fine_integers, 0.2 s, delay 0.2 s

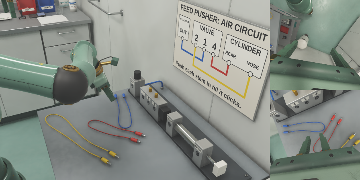R 509 -253 139, 40 -14 -91, -35 -94 -1, 30. L 351 358 365, 0 0 -100, 0 100 0, 110. Base. Camera 62 -979 680, 53 67 -52, 79 -62 0
50893,-25263,13940,29593,-5312,6519,3038,35066,35789,36480,-12,31403,-5,11000,0,0,0

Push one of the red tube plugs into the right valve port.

52017,-29622,10150,25865,-12299,6578,3037,35084,35831,36455,-12,31402,-7,11000,8,17,1
